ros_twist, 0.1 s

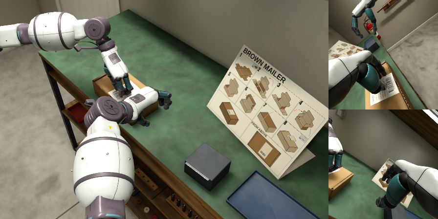R 727 -276 1047, 42 -1 -91, 91 1 42, 63, tips 21 16 153, 30 99 155, 6 100 155. L 765 -22 954, 3 -2 -100, 5 100 -1, 18, tips 18 -38 153, 30 -76 154, 6 -77 154. Base. Camera 243 -848 1866, 46 50 -73, 73 -69 -1

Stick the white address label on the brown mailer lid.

right_twist: {linear: {x: 0.000, y: 0.000, z: 0.000}, angular: {x: 0.00, y: 0.00, z: 0.00}}
right_gripper: {position: 0.062}
right_thumb: {thumb_x: 0.000, thumb_y: 0.000, thumb_z: 0.000}
right_index: {index_x: 0.000, index_y: 0.000, index_z: 0.000}
right_middle: {middle_x: 0.000, middle_y: 0.000, middle_z: 0.000}
left_twist: {linear: {x: -0.002, y: -0.005, z: 0.055}, angular: {x: 0.00, y: 0.00, z: 0.00}}
left_gripper: {position: 0.017}
left_thumb: {thumb_x: 0.000, thumb_y: 0.000, thumb_z: 0.000}
left_index: {index_x: 0.000, index_y: 0.000, index_z: 0.000}
left_middle: {middle_x: 0.000, middle_y: 0.000, middle_z: 0.000}
cmd_vel: {linear: {x: 0.000, y: 0.000}, angular: {z: 0.00}}
